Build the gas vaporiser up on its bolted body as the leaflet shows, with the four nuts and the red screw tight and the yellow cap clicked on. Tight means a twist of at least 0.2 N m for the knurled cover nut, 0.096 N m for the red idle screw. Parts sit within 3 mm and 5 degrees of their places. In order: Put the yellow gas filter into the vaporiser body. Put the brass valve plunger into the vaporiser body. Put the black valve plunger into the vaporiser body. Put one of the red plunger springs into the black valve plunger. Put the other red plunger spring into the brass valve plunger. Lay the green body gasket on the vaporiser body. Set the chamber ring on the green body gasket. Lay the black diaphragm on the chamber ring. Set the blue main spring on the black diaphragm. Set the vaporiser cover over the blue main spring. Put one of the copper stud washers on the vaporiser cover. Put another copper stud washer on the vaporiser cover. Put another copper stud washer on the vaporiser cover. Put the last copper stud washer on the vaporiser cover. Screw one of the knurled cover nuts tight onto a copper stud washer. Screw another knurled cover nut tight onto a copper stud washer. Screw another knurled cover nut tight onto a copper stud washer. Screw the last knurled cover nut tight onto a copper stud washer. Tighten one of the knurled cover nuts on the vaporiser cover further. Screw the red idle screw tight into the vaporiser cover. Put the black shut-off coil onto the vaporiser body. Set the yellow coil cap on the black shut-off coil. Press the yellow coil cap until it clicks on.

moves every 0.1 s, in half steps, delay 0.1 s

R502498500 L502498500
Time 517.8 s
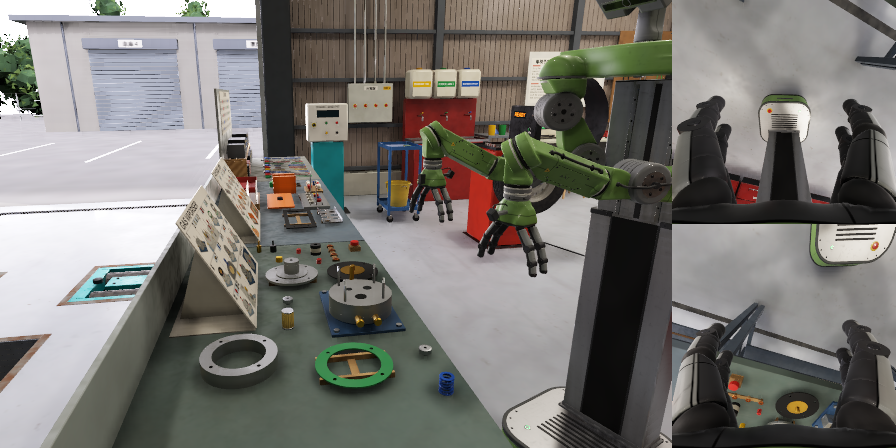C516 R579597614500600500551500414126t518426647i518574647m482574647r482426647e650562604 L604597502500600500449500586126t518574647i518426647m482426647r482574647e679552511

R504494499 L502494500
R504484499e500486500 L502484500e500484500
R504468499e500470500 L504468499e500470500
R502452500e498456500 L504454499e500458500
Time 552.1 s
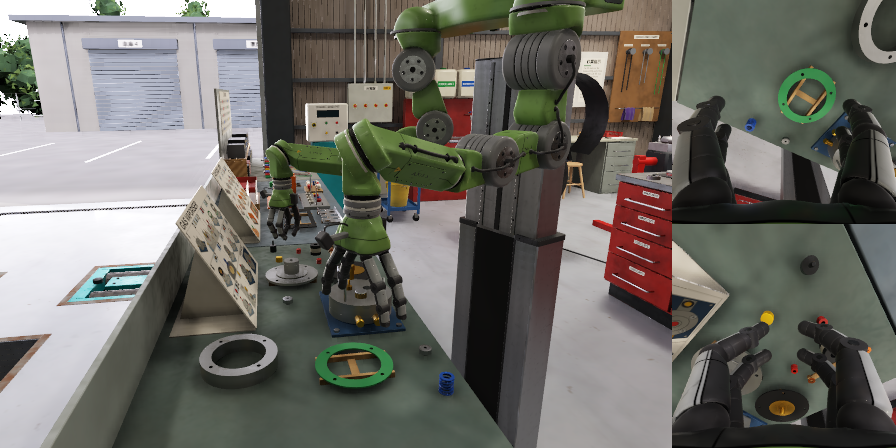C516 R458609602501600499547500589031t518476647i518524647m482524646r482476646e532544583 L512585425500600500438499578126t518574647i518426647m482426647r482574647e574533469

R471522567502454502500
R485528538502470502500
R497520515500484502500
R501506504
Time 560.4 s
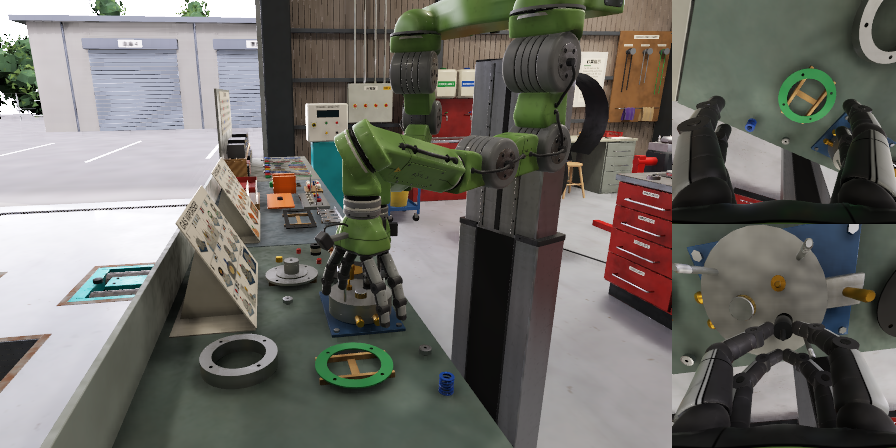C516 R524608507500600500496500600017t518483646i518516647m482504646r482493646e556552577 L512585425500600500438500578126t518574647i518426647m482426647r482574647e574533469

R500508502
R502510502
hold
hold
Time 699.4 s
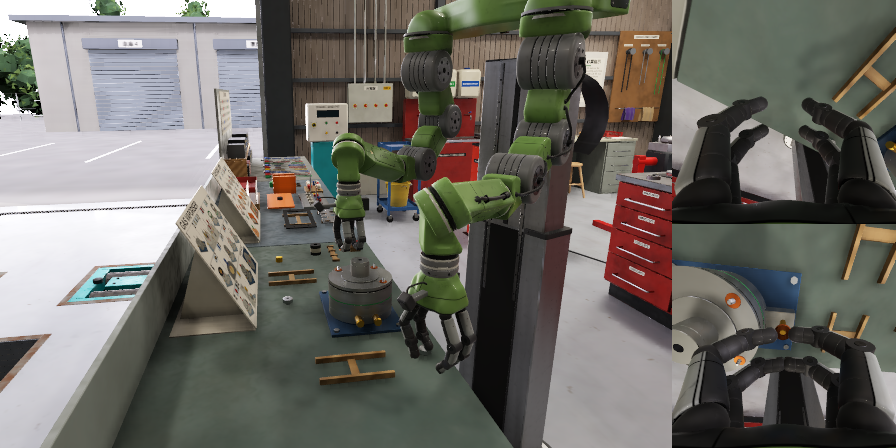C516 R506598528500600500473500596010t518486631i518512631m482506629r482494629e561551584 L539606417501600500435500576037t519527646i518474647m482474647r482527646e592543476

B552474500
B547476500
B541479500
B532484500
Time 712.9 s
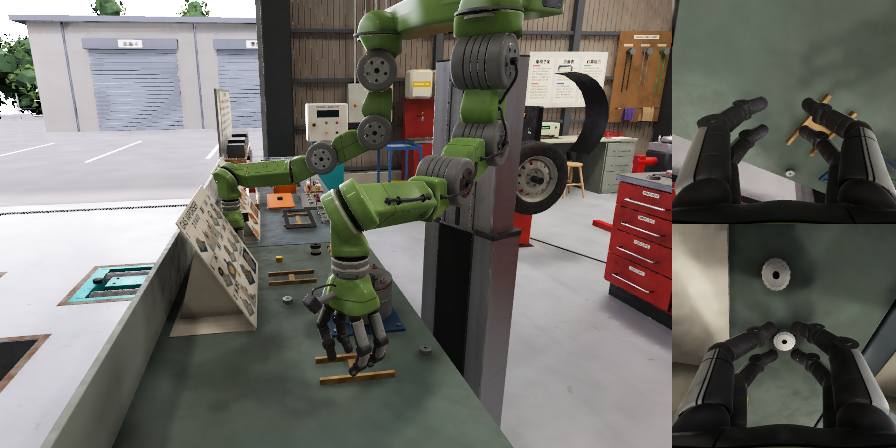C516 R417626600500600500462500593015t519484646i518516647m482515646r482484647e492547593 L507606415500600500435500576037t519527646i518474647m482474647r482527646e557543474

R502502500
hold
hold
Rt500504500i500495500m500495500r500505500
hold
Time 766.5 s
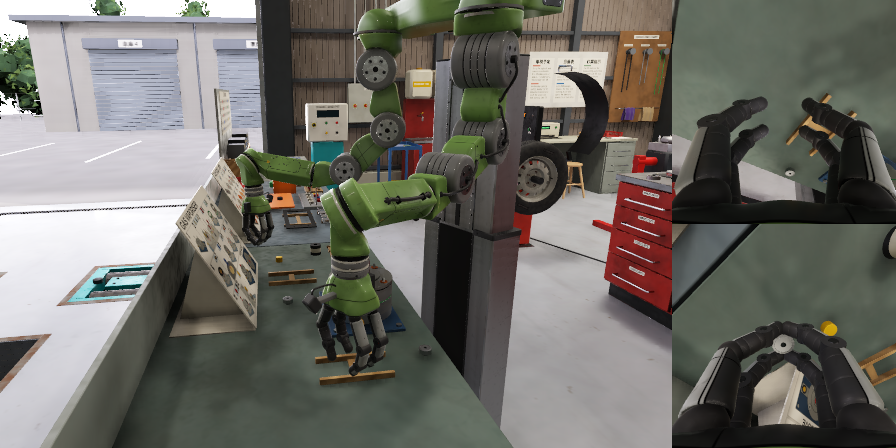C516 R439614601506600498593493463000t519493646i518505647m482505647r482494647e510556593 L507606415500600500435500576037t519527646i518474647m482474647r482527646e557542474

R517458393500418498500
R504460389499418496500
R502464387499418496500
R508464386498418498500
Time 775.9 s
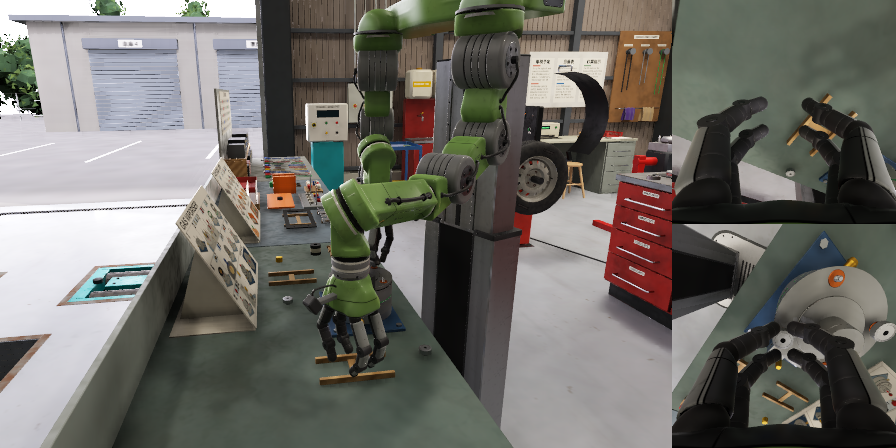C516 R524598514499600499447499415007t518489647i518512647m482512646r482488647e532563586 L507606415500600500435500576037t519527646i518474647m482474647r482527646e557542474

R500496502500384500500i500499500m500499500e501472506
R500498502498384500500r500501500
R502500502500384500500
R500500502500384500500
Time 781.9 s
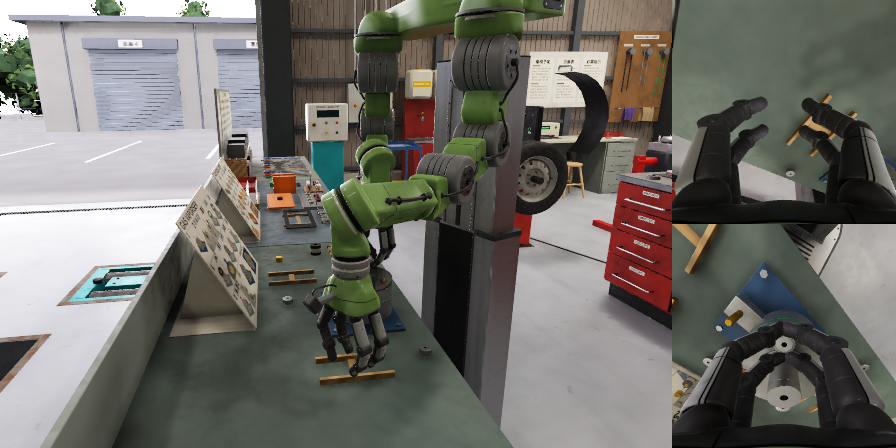C516 R524601514500600500576500436000t519496645i518503644m482505645r482498645e532562587 L507606415500600500435500576037t519527646i518474647m482474647r482527646e557542474

R500498502500622500500
R500498502500624500500e500498500
R500498502500624500500 Le500504500
R500498502500624500500e500502498
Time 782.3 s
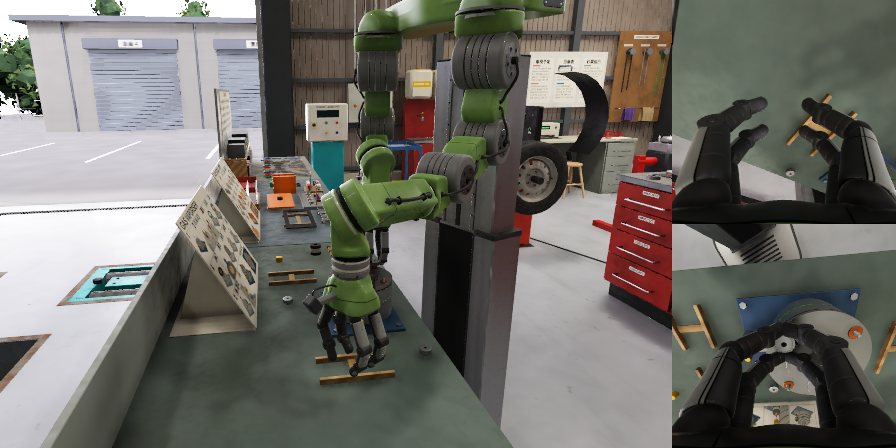C516 R524601514500600500499500400000t519496645i518503644m482505645r482497645e532562587 L507606415500600500435500576037t519527646i518474647m482474647r482527646e557542474

R500498502500624500500
R500498502500624500500
R500500502498614500500
R500498502498574500500t500512494
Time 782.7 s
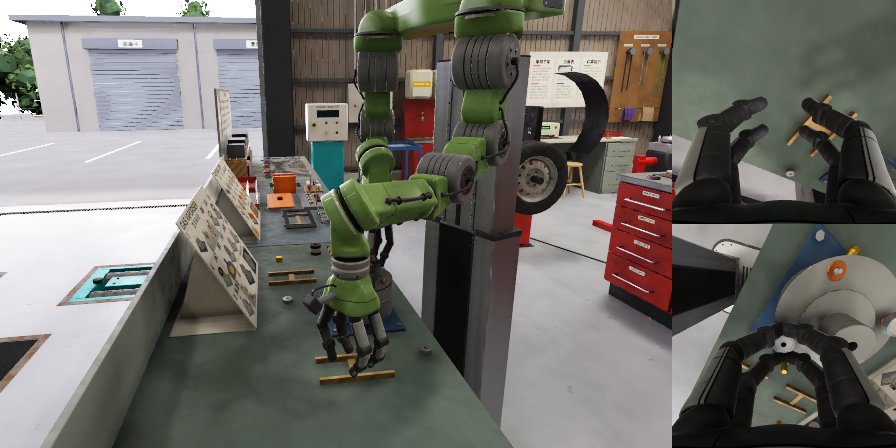C516 R524601514500600500423500436000t519495646i518503644m482504645r482497645e532564586 L507606415500600500435500576037t519527646i518474647m482474647r482527646e557542474

R500498502500530500500
hold
Rt500510495i500490495m500487494r500513493
Rt500511495i500489495m500486493r500514492
Rt499509496i500492496m500489495r500512494
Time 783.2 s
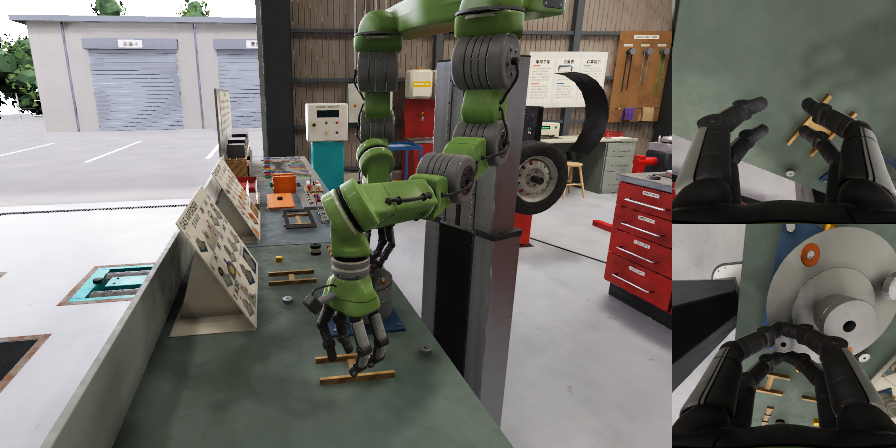C516 R524601514500600500411500455000t519495646i518503644m482504645r482497645e532565586 L507606415500600500435500576037t519527646i518474647m482474647r482527646e557542474

Rt499508496m500490495r500511494
Ri500492496r500511495
R500496502t500506497i500495498m500493497r500507497
R500492502500496500500t500499500i500502501m500501500r500499500
R500488502500458500500t500494501i500508503m500507502r500492501
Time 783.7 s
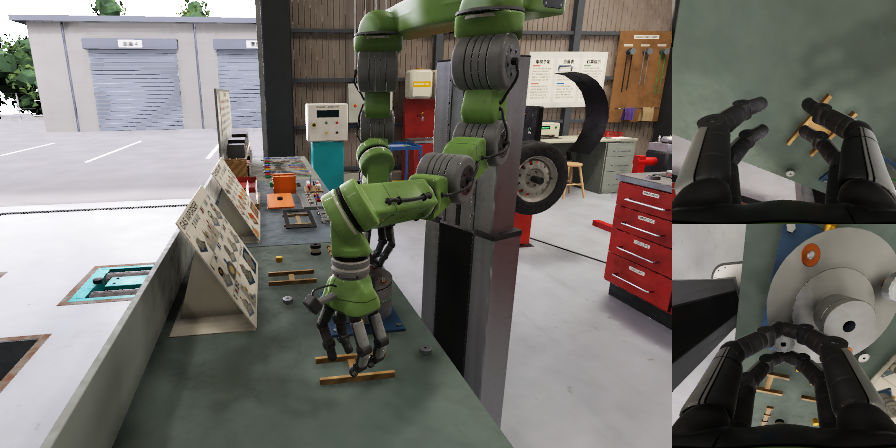C516 R524600514500600500411500455000t519495646i518503644m482504645r482497646e532565586 L507606415500600500435500576037t519527646i518474647m482474647r482527646e557542474

R502486502500416500500t499493501i500509502m500508501r500491501
R503486504500390500500t499493501i500508502m500508502r500492501e502466508
R501490504500384500500t500497500i500503500m500504500r500496500e500464510 Le500506500
R501492504500384500500m500501500r500499500e502470510
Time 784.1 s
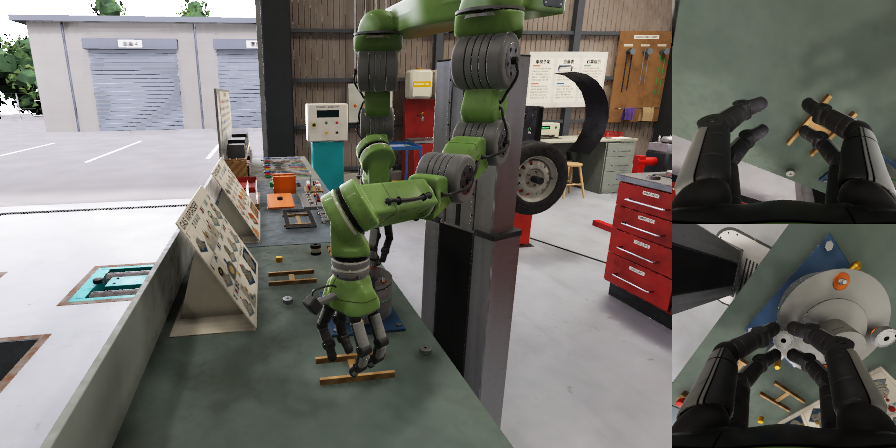C516 R524598514500600500461500408009t518487647i518512647m482512647r482487647e532559587 L507606415500600500435500576037t519527646i518474647m482474647r482527646e557542474

R501498504500384500500t500501500r500501500e501480506
R500498502500384500500
R500500502500384500500
R500500502500384500500
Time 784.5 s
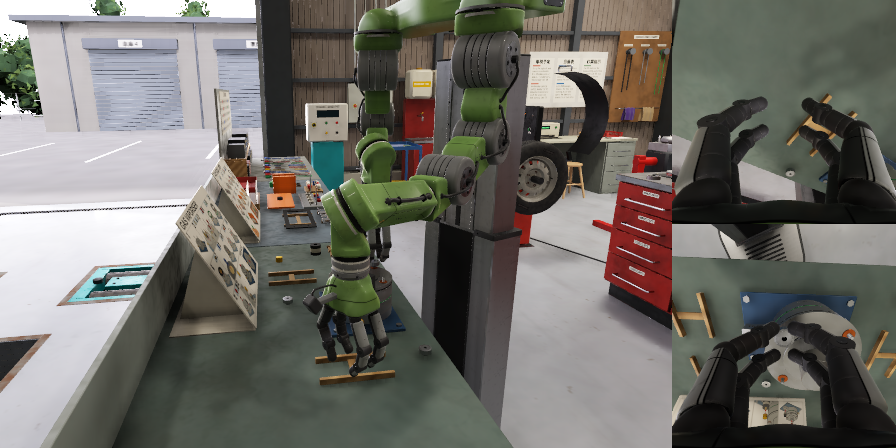C516 R524597514500600500541500409007t518488647i518512646m482512646r482488647e532555588 L507606415500600500435500576037t519527646i518474647m482474647r482527646e557543474

R502500502500384500500
R502498502500384498500
R501498504500386498500
R500498502498384500500e501476506
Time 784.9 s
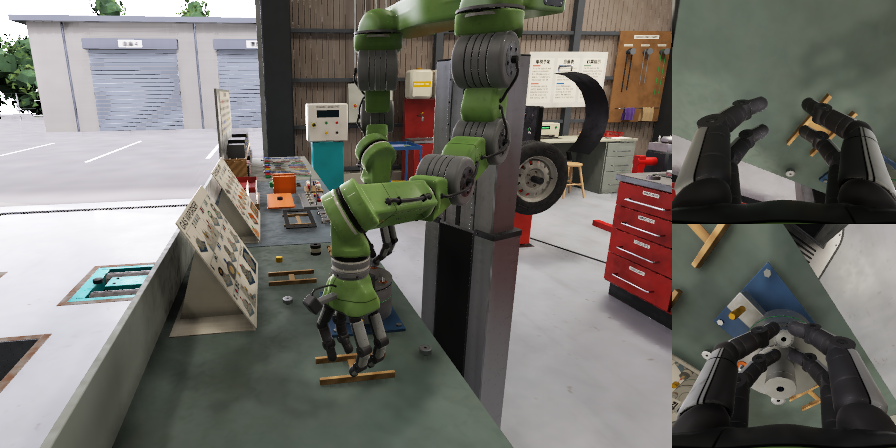C516 R524597514500600500591500459007t518488647i518512646m482512646r482488647e532552588 L507606415500600500435500576037t519527646i518474647m482474647r482527646e557543474

R500500502498384500500
R501500504500384500500
R501500504500384500500
R502500502500384500500
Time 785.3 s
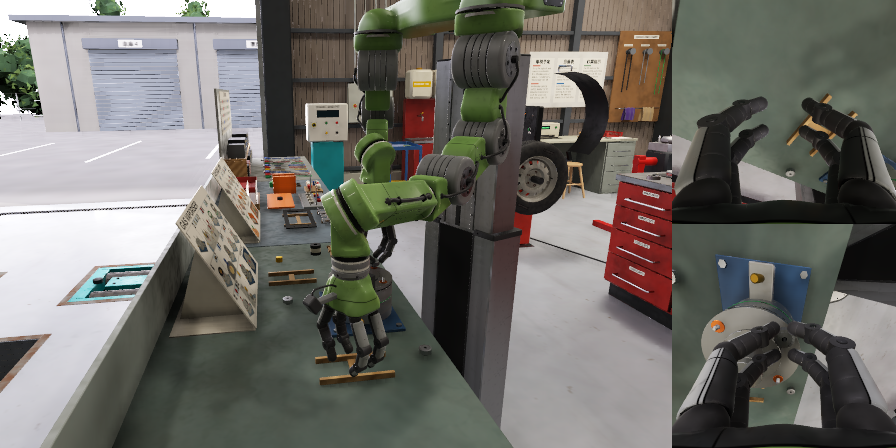C516 R524598514500600500592500540007t518488647i518512646m482512646r482488647e532548589 L507606415500600500435500576037t519527646i518474647m482474647r482527646e557543474

R502498502498384500500
R500498502498384500500
R500498502500384500500
R501500504500384500500
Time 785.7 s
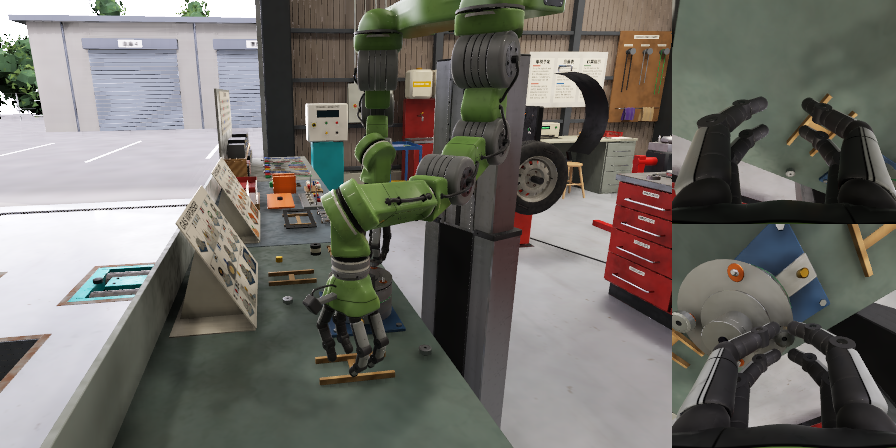C516 R524597514500600500533500594007t518488647i518512646m482512646r482488647e532545590 L507606415500600500435500576037t519527646i518474647m482474647r482527646e557543474

R501500504500384500500e500500502
R501500504500384500500
R502498500498384500500e500502500
R502498502498384500500e500502500
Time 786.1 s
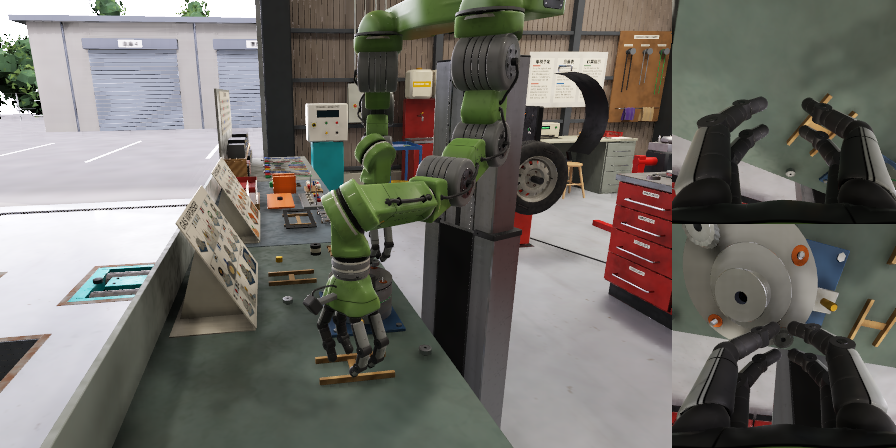C516 R524598514500600501453500588007t518488647i518512646m482512646r482488647e532543590 L507606415500600500435500576037t519527646i518474647m482474647r482527646e557543474

R501500504500384500500 Le500496498
R500504502500384500500e500496500
R500510502500384500500e500510498 Le500500498
R500516502500384500500
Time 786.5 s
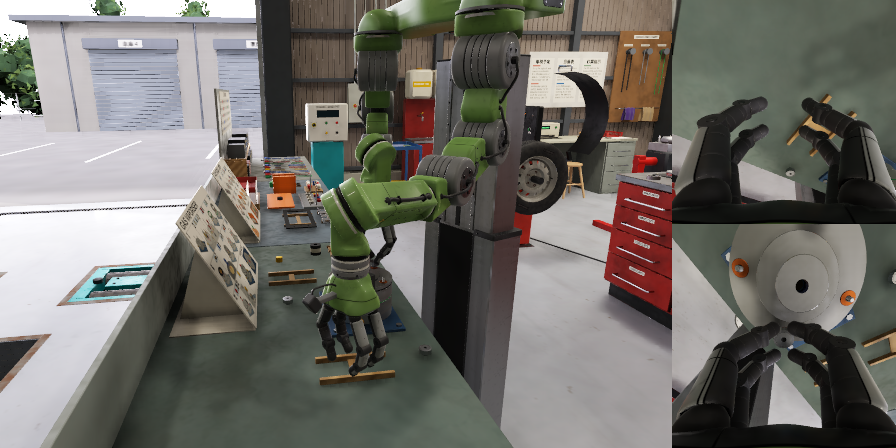C516 R524598514500600500403500525007t518488647i518512646m482512646r482488647e532542590 L507606415500600500435500576037t519527646i518474647m482474647r482527646e557543474

R500512502500388500500
R500510502500424500500
hold
Ri500501501
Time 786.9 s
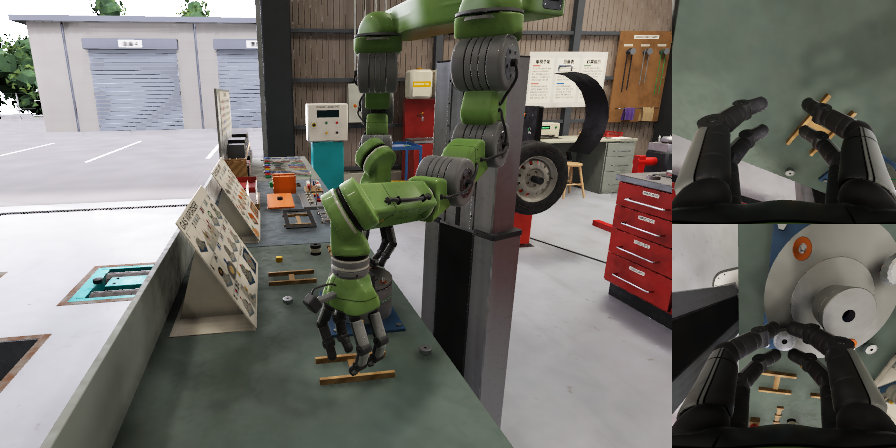C516 R524600515500600499407499463006t518488647i518511646m482512646r482488647e532542591 L507606416500600500435500576037t519527646i518474647m482474647r482527646e557543474

hold
hold
hold
Ri500503500
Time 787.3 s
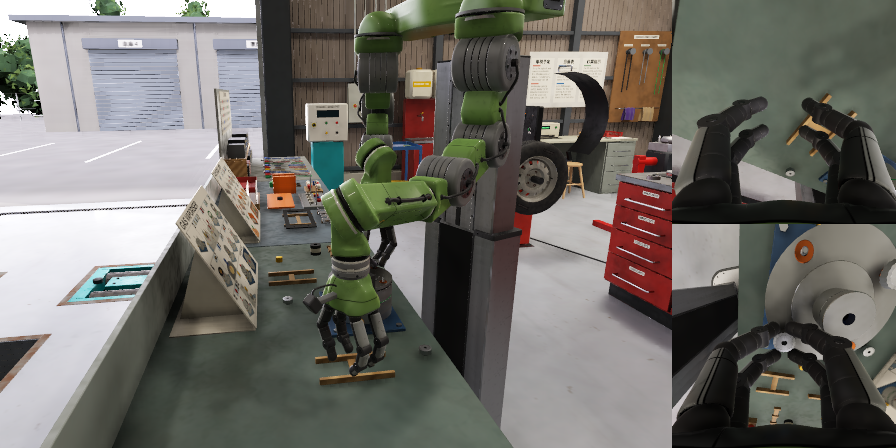C516 R524600514499600499407499462004t518488647i518509647m482512646r482488647e532543591 L507606415500600500435500576037t519527646i518474647m482474647r482527646e556543474

hold
Ri500504501
Rt500502500i500503501m500499500r500502500
Rt500506500i500501500m500495500r500505500
Rr500505500
Rt500506499m500495500r500505500
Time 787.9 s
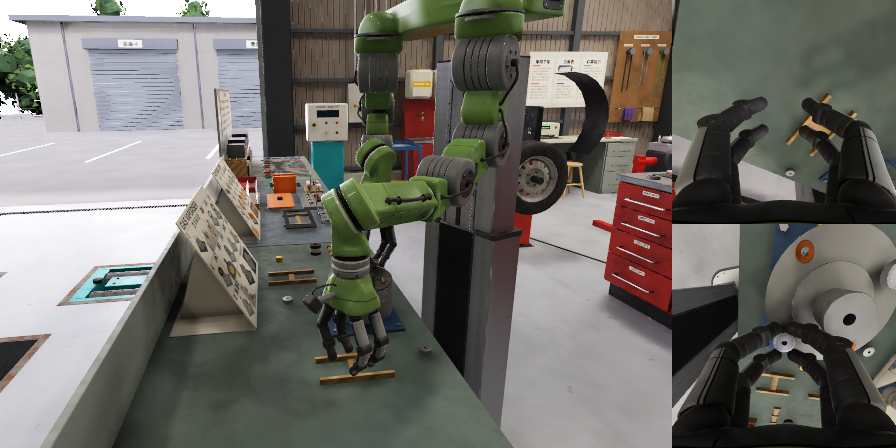C516 R524600514499600499407499462003t518490647i518509646m482511646r482490647e532543591 L507606415500600500435500576037t519527646i518474647m482474647r482527646e557543474

Rt500503499i500499500m500499500r500502500
Rt500507496i500492497m500492496r500508496
Rt500512494i500485493m500485492r500515492
Rt500514493i500482491m500482490r500519489
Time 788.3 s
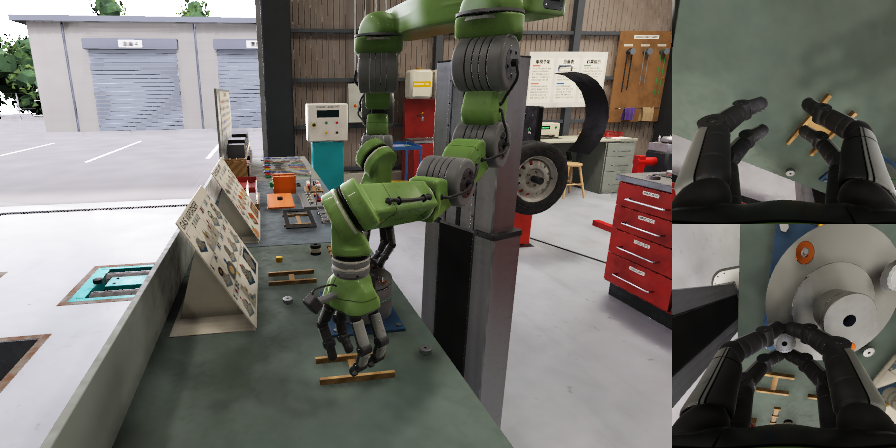C516 R525601514500600500408499462000t518494647i518508646m482507646r482494647e532543591 L507606415500600500435500576037t519527646i518474647m482474647r482527646e557543474

R500500502500502500500m500482491
R500500502500538500500
R500500502502586500500
R500498502500618498500t500512494i500485493m500484492r500516492
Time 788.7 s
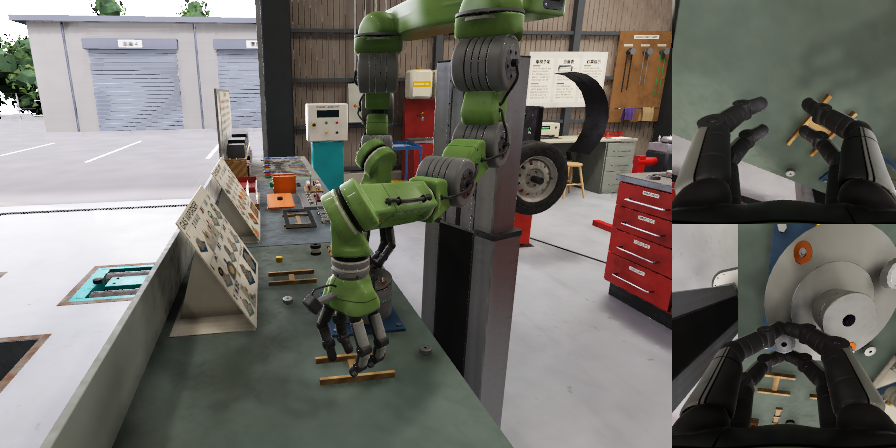C516 R525601514500600500405499470000t519495646i518506645m482506645r482495646e532543591 L507606415500600500435500576037t519527646i518474647m482474647r482527646e557543474

R500498502500624500500t500513493i500484491m500483491r500518491
R500498502500624500500
R502500502500622500500
R502498502500622500500i500486493m500482491
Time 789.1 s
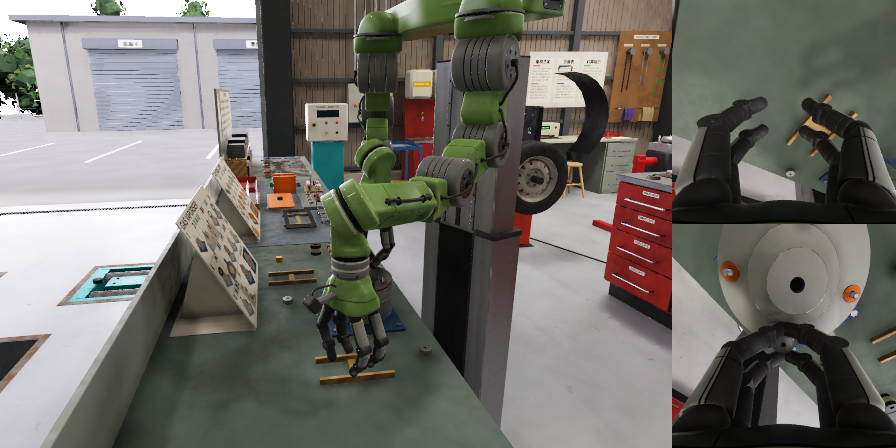C516 R524601514500600500415500552000t519497645i518504644m482506645r482495646e532547590 L507606415500600500435500576037t519527646i518474647m482474647r482527646e557544474

R502498502500624500500
R500498502500624500500
R500498502500624500500
R500500502500622502500
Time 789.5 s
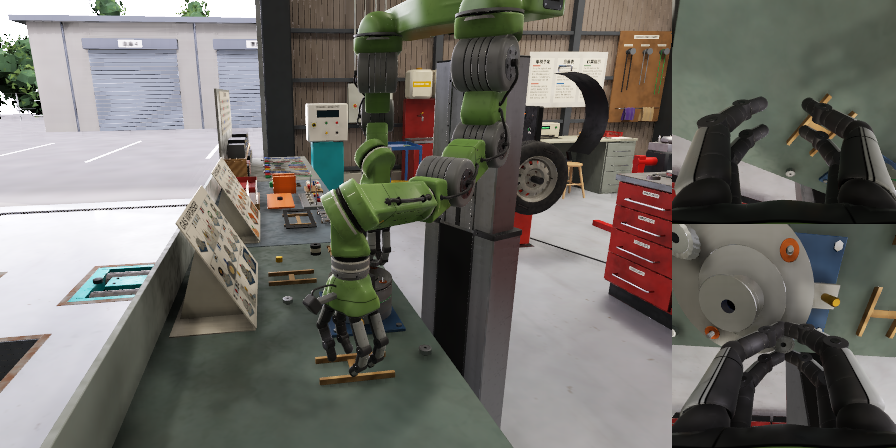C516 R524601514500600500486500599000t519497645i518504644m482506645r482495646e532551590 L507606415500600500435500576037t519527646i518474647m482474647r482527646e557544474

R500498502500624502500
R500498502500624500500
R500500502500622500500
R500500502500622500500
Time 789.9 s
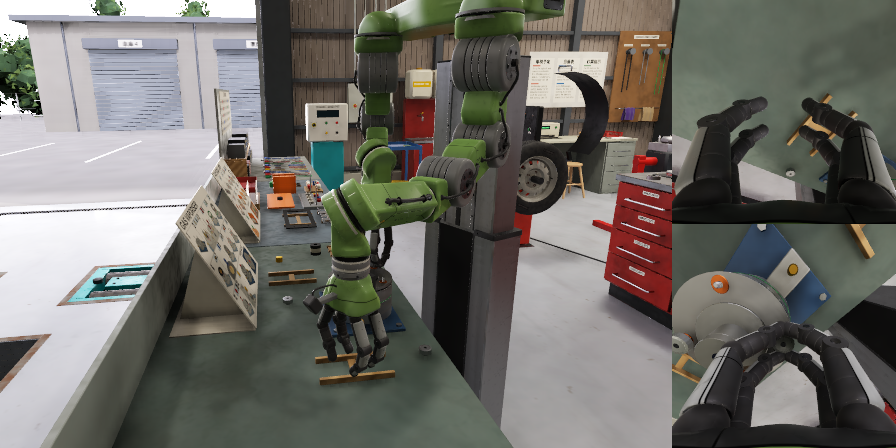C516 R525601514500600500567500574000t519497645i518504645m482506646r482495646e532556589 L507606415500600500435500576037t519527646i518474647m482474647r482527646e557544474

R500498502500622500500
R500498502500624500500
R500498502500624500500e499508496
R500500502500622500500
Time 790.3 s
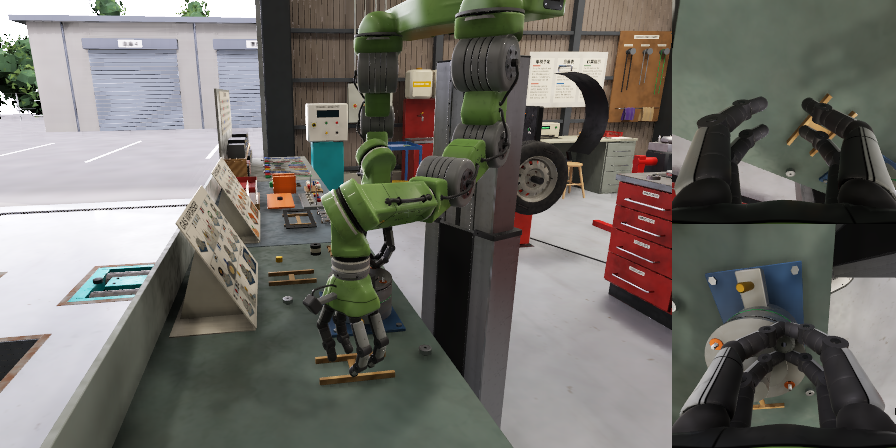C516 R525601514500600500600500496000t519497645i518504645m482506646r482496646e532560588 L507606415500600500435500576037t519527646i518474647m482474647r482527646e557544474

R500500502500624500500
R500498502500624500500i500485492
R500498502500622500500t499511495e499504496
R500498502500622500500e500498500
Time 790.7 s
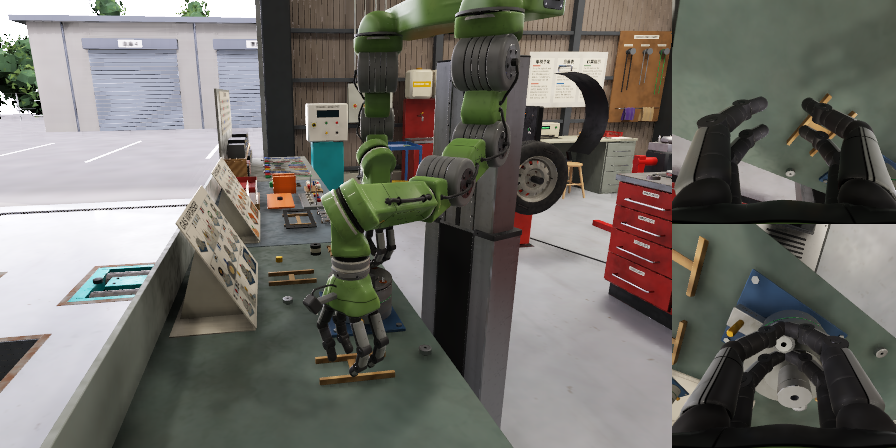C516 R525601514500600500561500420000t519497645i518504645m482506646r482496646e532562587 L507606415500600500435500576037t519527646i518474647m482474647r482527646e557543474

R501498504500624500500e500498500
R501500504498624500500i500485492e500500500
R501500504498624500500
R500498502500622500500
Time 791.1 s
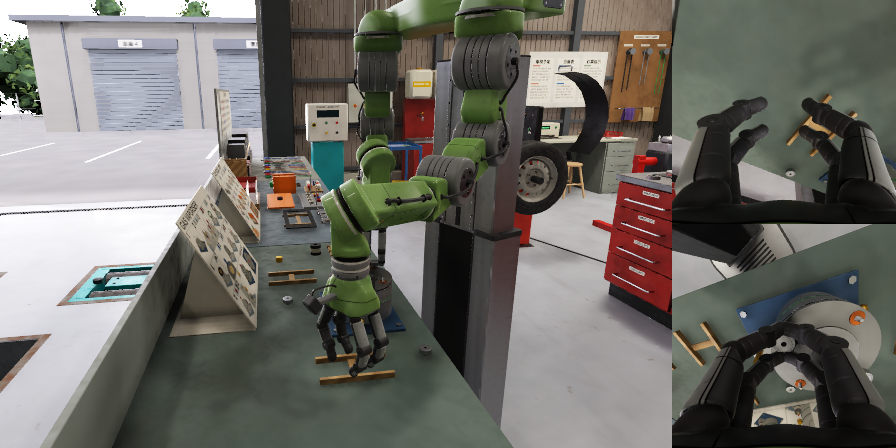C516 R524601514500600500478500403000t519497646i518504644m482504645r482497645e532562587 L507606415500600500435500576037t519527646i518474647m482474647r482527646e557543474

R500498502500620500500
R500498502500584500500t499513493i500485492r500516491
R501498504500538500500
Rt500511494i500486494m500486493r500515492
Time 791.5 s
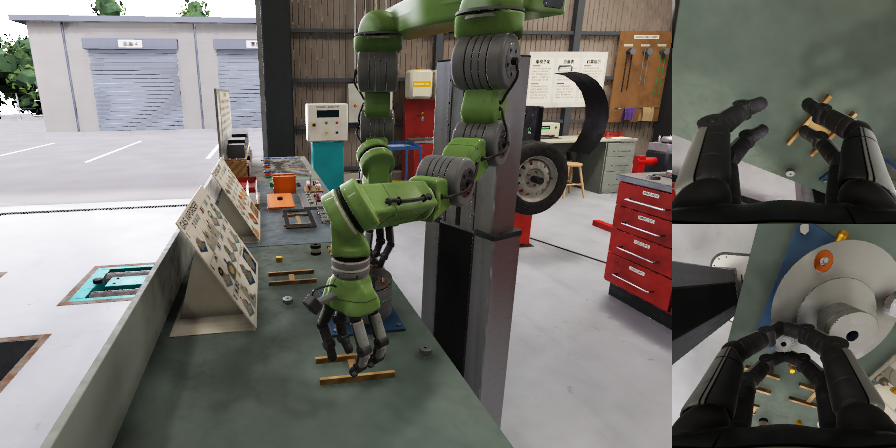C516 R524601514500600500416500446000t519496646i518504644m482504645r482497645e532564586 L507606415500600500435500576037t519527646i518474647m482474647r482527646e557543474

Rt500509496i500490496m500489496r500511495
Rt500509495i500489495m500488494r500512494
Ri500490495m500489494r500511494
R500498502t499508496i500490496m500490495
R500494502t499502498i500496498m500495498r500504497
R500490502498482500500t499495500i500503500m500504500r500496500
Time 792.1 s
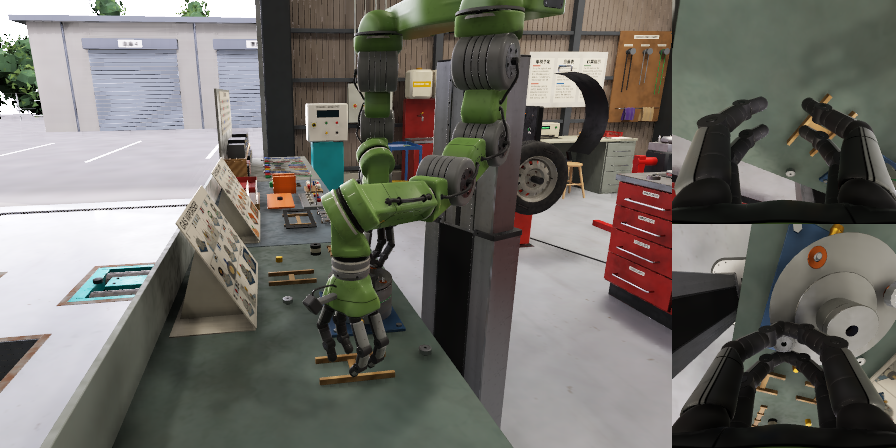C516 R524601514500600501414500449000t519497646i518505645m482504645r482497645e532564586 L507606415500600500435500576037t519527646i518474647m482474647r482527646e557543474

R500486502498440500500t499492501i500507501m500507501r500492501
R501484504500404500500t499492502i500508502m500508502r500492502e501470506
R503488504500388500500t500494501r500494501e502464508
R503492504500384500500t500498501i500502501r500497501e501468506
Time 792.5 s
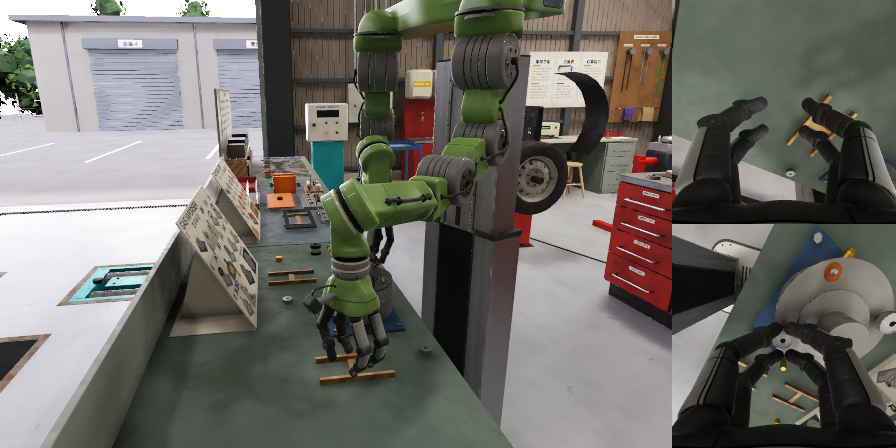C516 R524598514500600500438500422004t518490647i518510646m482509646r482491646e532561586 L507606415500600500435500576037t519527646i518474647m482474647r482527646e557543474

R500496502500384500500t500501500r500499500
R500498502500384500500t500501500r500501500
R500500502500384500500
R501500504500382500500
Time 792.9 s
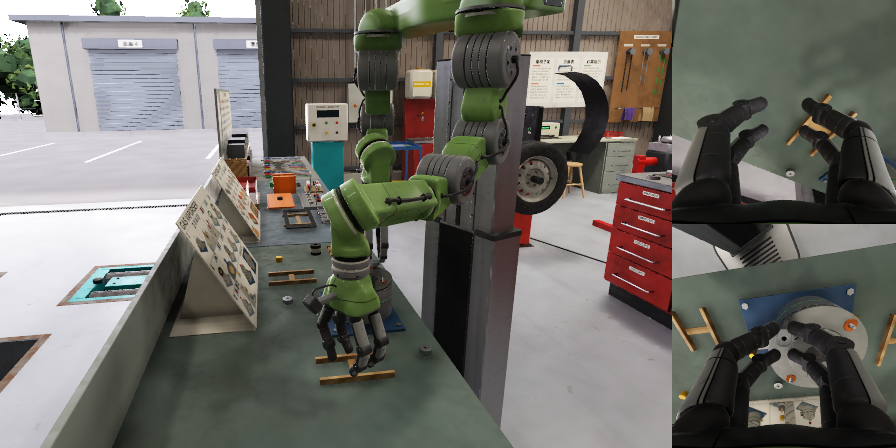C516 R524597514500600500515500401007t518488647i518512647m482512647r482488647e532556588 L507606415500600500435500576037t519527646i518474647m482474647r482527646e557542474

R500498502500384500500
R501500504500384500500
R503500504500384500500
R502500502500384500500e501476506
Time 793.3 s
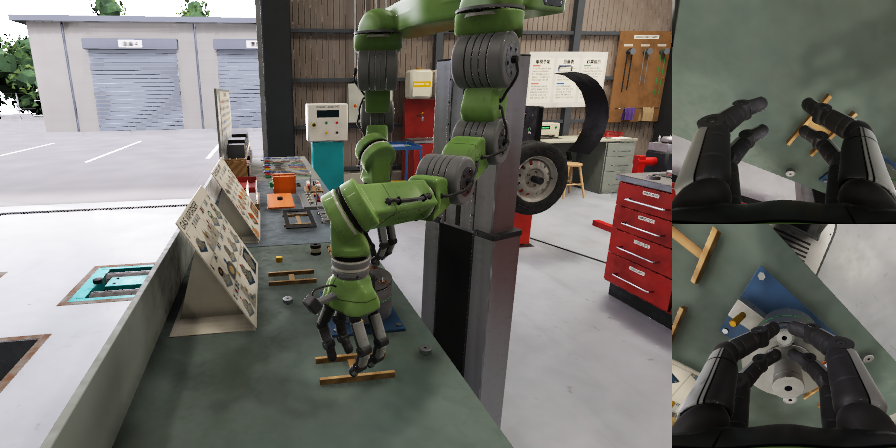C516 R524598514500600500584500445007t518488647i518512647m482512647r482489647e532553589 L507606415500600500435500576037t519527646i518474647m482474647r482527646e557542474

R502498502500384500500
R500498502500384500500
R500498502498384500500
R500500502500384500500
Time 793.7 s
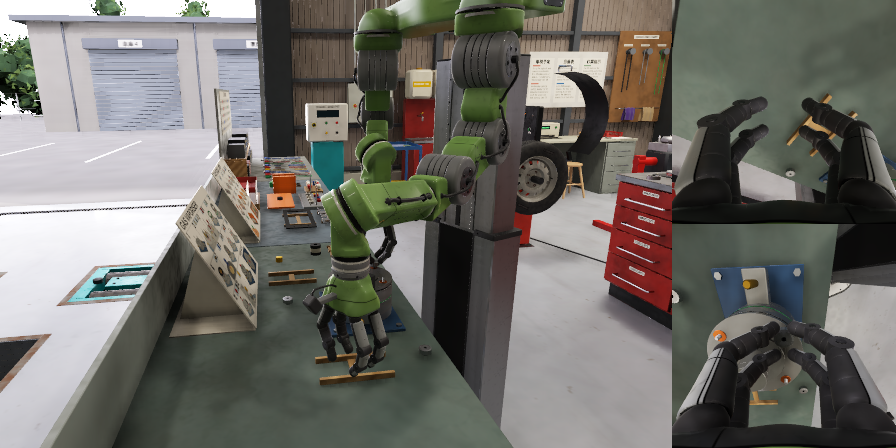C516 R524597514500600500597500525007t518488647i518512647m482512647r482489647e532548589 L507606415500600500435500576037t519527646i518474647m482474647r482527646e557542474

R501500504500384500500
R500498502500384500500
R500498502500384500500
R500500502500384500500
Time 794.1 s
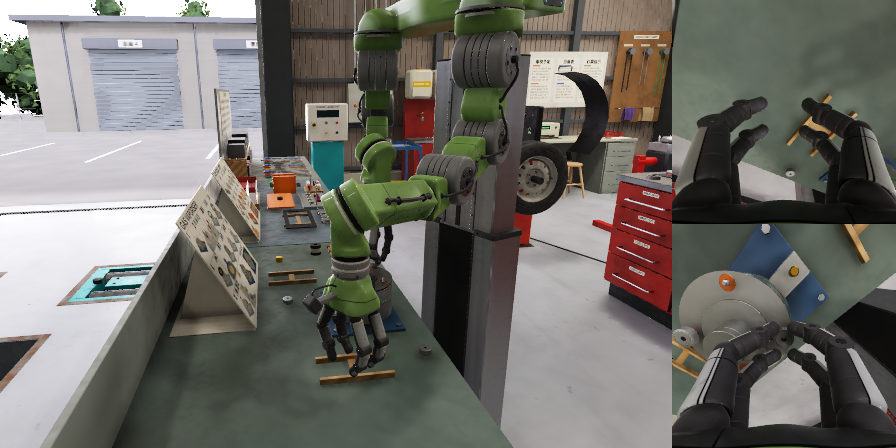C516 R524598514500600500547500588007t518488647i518512647m482512647r482489647e532545590 L507606415500600500435500576037t519527646i518474647m482474647r482527646e557542474

R501500504500384498500e500498502
R502498502498384498500
R502498502498384500500e500502500
R500498502500384500500e500500500
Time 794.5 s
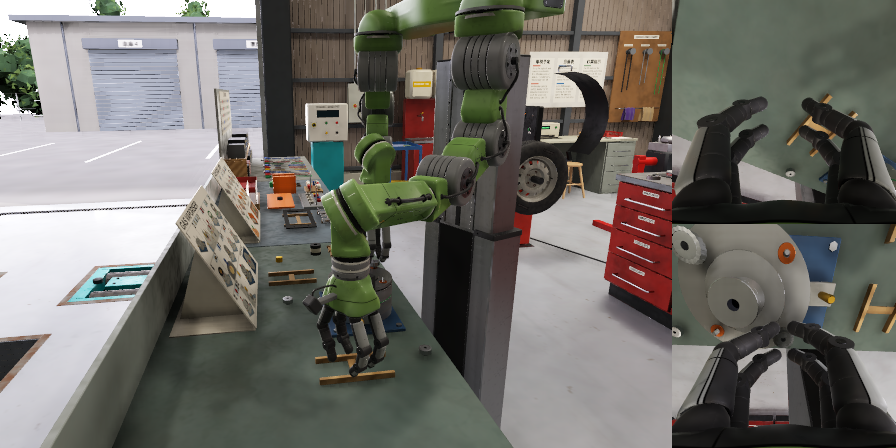C516 R524597514500600500458500591007t518488647i518512647m482512647r482489647e532543590 L507606415500600500435500576037t519527646i518474647m482474647r482527646e557543474

R501500504500384500500e500502498
R500502502500384500500
R502508502500382500500e500506500 Le500498498
R500512502500384500500
